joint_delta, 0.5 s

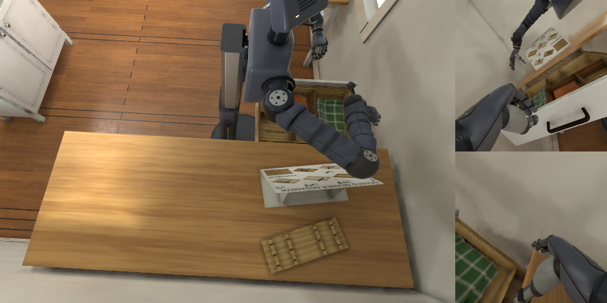R joints 104 45 -117 126 37 -66 95, 522 -136 298, 17 1 -99, 98 8 17, 96, tips 15 -12 123, 21 105 124, 4 106 126, -12 107 122, -28 104 102. L joints 44 84 -82 95 164 -57 -119, 376 322 186, 8 -49 -87, -17 85 -50, 4, tips 15 -38 124, 21 -56 126, 4 -56 125, -13 -57 122, -27 -59 109. Torso joints 742. Base. Camera -101 -630 1202, -1 30 -95, 100 6 1

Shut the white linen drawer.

R499499500500499499501500t500500500i500500500m500500500r500500500l500500501 L133456830453493422432499t500500500i500500499m500500499r500500500l500500500
